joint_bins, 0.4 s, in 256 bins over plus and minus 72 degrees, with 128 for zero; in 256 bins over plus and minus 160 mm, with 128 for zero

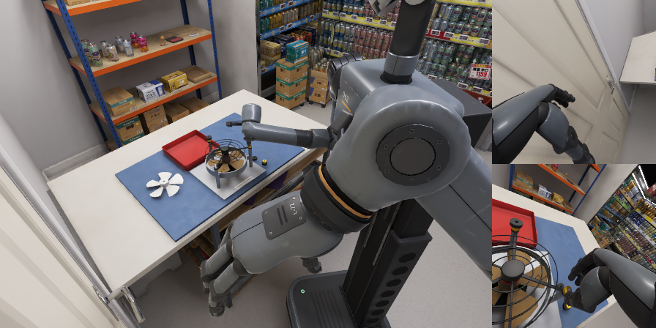R joints -14 10 5 117 -26 -104 84, 354 -456 175, 1 1 -100, -14 -99 -1, 21, tips 17 28 123, 25 65 124, 6 66 125, -13 40 67. L joints -5 88 50 121 94 -97 28, 429 416 615, 0 0 -100, -100 0 0, 96, tips 17 13 122, 29 -106 123, 6 -107 125, -18 -107 121. Torso joints 863. Base. Camera 459 602 946, -6 -76 -65, -99 12 -5

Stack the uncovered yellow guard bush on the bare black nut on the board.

125 132 124 125 132 131 135 29 128 132 128 128 125 128 128 122 128 128 128 128 128 128 128 128 128 128 128 255 128 128 128 128 128 128 128 128 128 128 128 128 128 128 128 128
